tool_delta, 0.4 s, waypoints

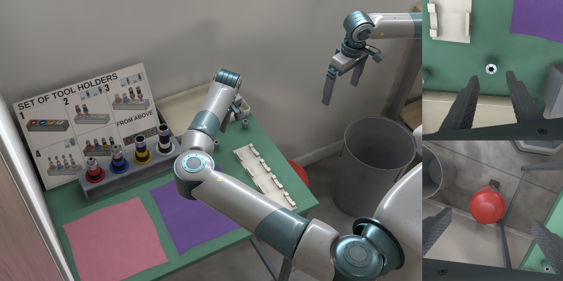R 430 1157 1178, 0 100 0, -77 0 -64, 128. L 30 1280 1102, -10 99 11, -74 0 -67, 43. Base. Camera 1366, 1 77 64, 100 -1 0

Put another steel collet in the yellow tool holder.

R500500500500500500500 L508498548501500502500
